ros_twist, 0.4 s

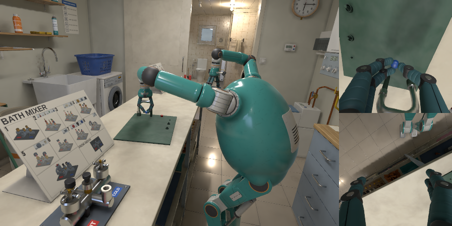R 345 -239 201, 0 -1 -100, 4 100 -1, 126, tips 0 -75 146, 12 74 147, -12 74 147. L 582 182 78, -6 -4 -100, 75 66 -7, 6, tips 0 13 145, 12 -12 146, -12 -7 146. Base. Camera -308 1083 501, 58 -75 -33, -78 -63 5

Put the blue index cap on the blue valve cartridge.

right_twist: {linear: {x: 0.000, y: 0.000, z: 0.000}, angular: {x: 0.00, y: 0.00, z: 0.00}}
right_gripper: {position: 0.126}
right_thumb: {thumb_x: 0.000, thumb_y: 0.000, thumb_z: 0.000}
right_index: {index_x: 0.000, index_y: 0.000, index_z: 0.000}
right_middle: {middle_x: 0.000, middle_y: 0.000, middle_z: 0.000}
left_twist: {linear: {x: -0.134, y: 0.224, z: 0.048}, angular: {x: 0.00, y: 0.00, z: 0.57}}
left_gripper: {position: 0.000}
left_thumb: {thumb_x: 0.000, thumb_y: 0.000, thumb_z: 0.000}
left_index: {index_x: 0.000, index_y: 0.000, index_z: 0.000}
left_middle: {middle_x: 0.000, middle_y: 0.000, middle_z: 0.000}
cmd_vel: {linear: {x: 0.000, y: 0.000}, angular: {z: 0.000}}
